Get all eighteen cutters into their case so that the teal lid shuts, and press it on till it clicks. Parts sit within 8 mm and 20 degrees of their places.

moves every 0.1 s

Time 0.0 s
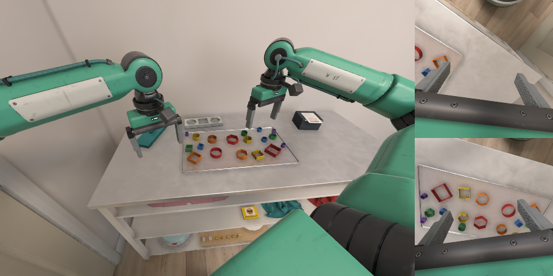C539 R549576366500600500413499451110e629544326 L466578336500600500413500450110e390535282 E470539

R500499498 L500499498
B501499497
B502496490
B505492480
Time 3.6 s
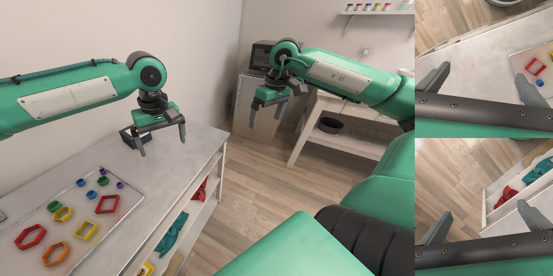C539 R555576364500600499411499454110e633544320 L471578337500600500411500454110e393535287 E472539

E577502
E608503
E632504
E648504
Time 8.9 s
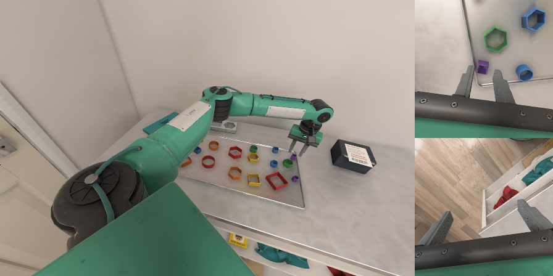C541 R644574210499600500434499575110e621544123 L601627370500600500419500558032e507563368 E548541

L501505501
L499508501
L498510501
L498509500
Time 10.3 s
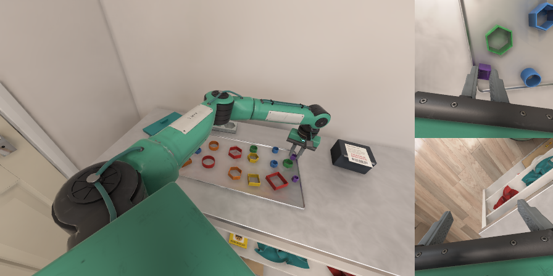C541 R644574210499600500434499575110e621544123 L601633371500600499419500558019e508566367 E548541

L497476501
L489474507500499500500e491485505
Re501498501 L480479514500498500500
L468486524500496500500
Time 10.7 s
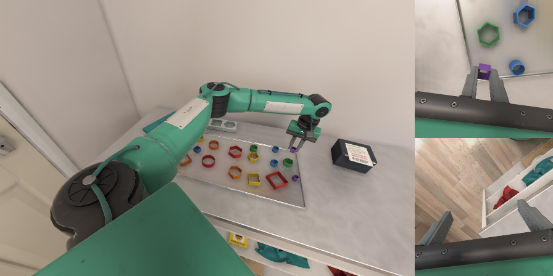C541 R644574210499600500434499575110e620544123 L597623374500600500418500557019e503560370 E548541

L459493531500495500500
L455499534500496500500
R499499500 L456498534500496500500
L456499533500495500500
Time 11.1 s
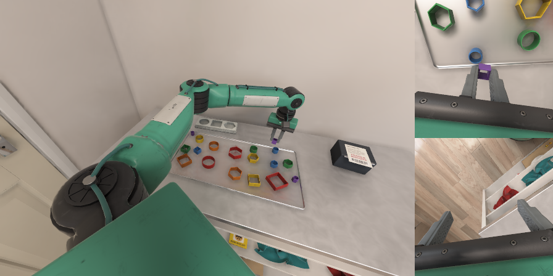C541 R644575210499600500434499575110e621544123 L579622388500600500414500551019e486560376 E548541

L456499533500495500500
L455499533500496500500e465499506
L455499534500496500500e468497505
L456499534500495501500
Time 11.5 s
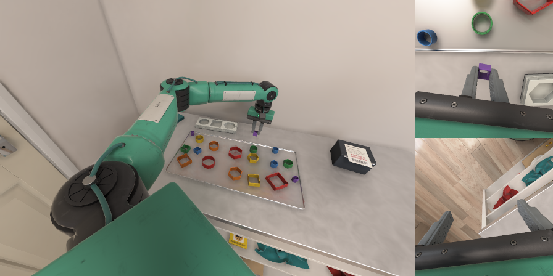C541 R644575210499600500434499575110e621544123 L560622403501600500411501545019e469560379 E548541

L456500533500495501500
L456500533500496500500
L456499534500496500500
L456499534500495500500e477498499
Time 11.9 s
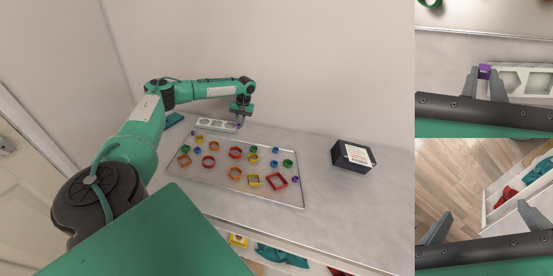C541 R644575210499600500434499575110e621544123 L541622418500600500408500539019e456561379 E548541

L457499533500495500500e479497498
L459499531501495500500e482500498
L461501528501496500500e486503499
L468503524500496500500e491501499
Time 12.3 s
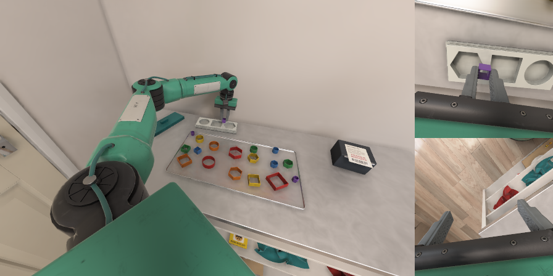C541 R644575210499600500434499575110e621544123 L523622433500600500405500532019e447561378 E548541

L475505518500495500500
L486506510
L493506504500498500500
L498503501
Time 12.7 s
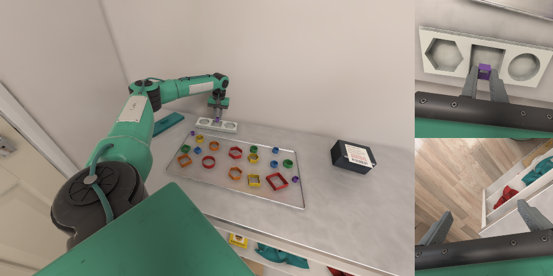C541 R644575210499600500434499575110e621544123 L516625438500600500404501527019e445561378 E548541

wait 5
L500499499
hold
hold
hold
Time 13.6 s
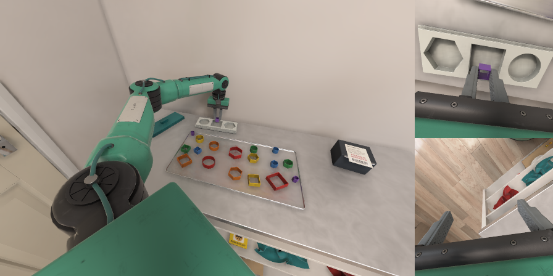C541 R644575210499600500434499575110e621544123 L516626438500600500404501527019e445562378 E548541

L499500498
L498500496
L496500495500499500500
L497500496
